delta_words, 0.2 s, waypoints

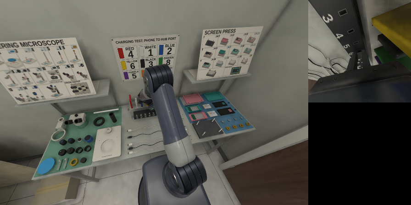R 16 695 558, 38 90 21, -21 -14 97, 15. Base. Head -12 48. Camera 762, 0 74 67, 100 0 0

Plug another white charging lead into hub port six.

R right 1 down 10 near 1 tipaway 0 close 15 B500500500 E500500
